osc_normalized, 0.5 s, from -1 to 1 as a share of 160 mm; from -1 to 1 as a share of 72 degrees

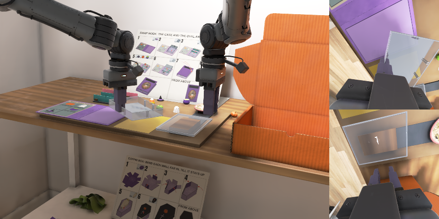R 183 -262 87, 0 0 -100, 100 0 0, 28. L 161 30 53, 0 0 -100, 84 -54 0, 1. Base. Camera -810 -559 376, 88 39 -28, 42 -91 3

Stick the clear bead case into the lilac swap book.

[0.000, 0.000, 0.000, 0.000, 0.000, 0.000, 0.40, 0.064, 0.387, 0.058, 0.001, 0.004, -0.411, 1.00, 0.000, 0.000, 0.000]
